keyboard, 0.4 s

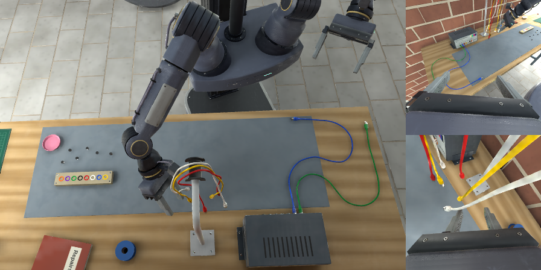R -112 872 188, 34 78 -52, -45 -35 -82, 50. L 360 730 565, -40 54 -74, -83 13 54, 110. Base. Camera 939, -3 91 42, 100 3 0

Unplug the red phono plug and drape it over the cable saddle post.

R> a23 r11 w11
